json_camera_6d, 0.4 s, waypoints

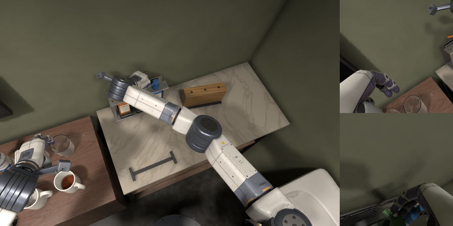R -138 -109 1009, -2 35 94, 48 -82 32, 42, tips 15 18 124, 24 76 125, 6 76 126, -10 40 66, -21 39 59. L -356 131 699, -2 34 94, 38 88 -30, 76, tips 15 -1 124, 23 -92 125, 6 -94 125, -10 -40 66, -21 -39 60. Camera 1055, 8 -43 -90
{"right": {"position": [-0.138, -0.109, 1.009], "rotation": [-0.877, -0.457, 0.149, 0.480, -0.819, 0.316], "gripper": 0.042, "thumb": [0.015, 0.018, 0.124], "index": [0.024, 0.076, 0.125], "middle": [0.006, 0.076, 0.126], "ring": [-0.010, 0.040, 0.066], "little": [-0.021, 0.039, 0.059]}, "left": {"position": [-0.356, 0.131, 0.699], "rotation": [0.927, -0.346, 0.148, 0.375, 0.875, -0.305], "gripper": 0.076, "thumb": [0.015, -0.001, 0.124], "index": [0.023, -0.092, 0.125], "middle": [0.006, -0.094, 0.125], "ring": [-0.010, -0.040, 0.066], "little": [-0.021, -0.039, 0.060]}}

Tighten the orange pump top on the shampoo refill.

{"right": {"position": [-0.105, -0.117, 0.966], "rotation": [-0.928, -0.369, 0.058, 0.366, -0.870, 0.331], "gripper": 0.043, "thumb": [0.014, 0.018, 0.125], "index": [0.024, 0.076, 0.126], "middle": [0.006, 0.076, 0.126], "ring": [-0.010, 0.040, 0.066], "little": [-0.021, 0.039, 0.059]}, "left": {"position": [-0.331, 0.095, 0.737], "rotation": [0.936, -0.286, 0.204, 0.339, 0.888, -0.311], "gripper": 0.052, "thumb": [0.015, -0.012, 0.124], "index": [0.023, -0.084, 0.125], "middle": [0.006, -0.084, 0.125], "ring": [-0.010, -0.040, 0.067], "little": [-0.021, -0.039, 0.059]}}
